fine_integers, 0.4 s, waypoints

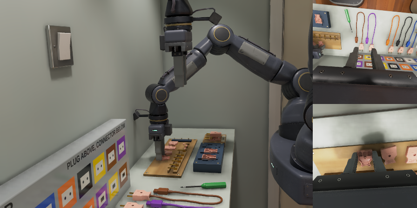R 553 -33 25, 0 0 -100, 0 -100 0, 34. L 413 270 326, -1 0 -100, 0 100 0, 30. Base. Camera 269 1054 417, 25 -95 -18, -97 -25 -5
55333,-3343,2474,31404,54,-60,3429,41274,26952,32636,-15,-31358,54,2973,0,0,0

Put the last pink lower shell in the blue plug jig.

53405,-4498,6438,31410,50,-41,15,41294,26939,32632,-14,-31357,58,2973,3,-4,2
